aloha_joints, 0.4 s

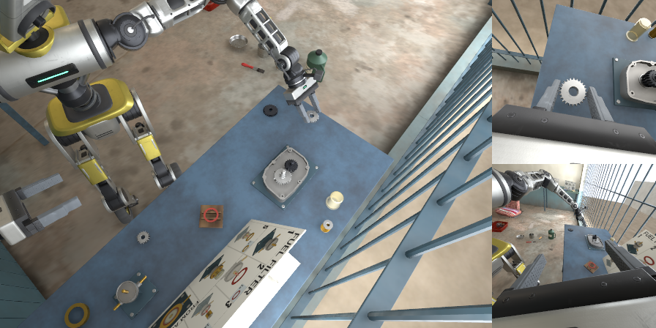R joints 53 27 -22 94 -63 88 -69, 428 -56 316, -23 94 -24, 87 31 38, 110. L joints 42 102 -76 83 -65 17 -14, 382 668 68, 64 20 -74, 29 -96 0, 50. Torso joints 430. Base. Camera 821 162 905, -40 23 -89, 48 88 1
[0.741, 1.781, -1.329, 1.454, -1.133, 0.300, -0.242, 0.46, 0.918, 0.471, -0.392, 1.644, -1.096, 1.531, -1.205, 1.00, 0.430, 0.000, 0.000, 0.000]

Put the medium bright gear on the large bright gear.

[0.832, 1.773, -1.234, 1.498, -1.073, 0.497, -0.453, 0.37, 0.918, 0.471, -0.392, 1.645, -1.096, 1.531, -1.205, 1.00, 0.430, 0.000, 0.000, 0.000]
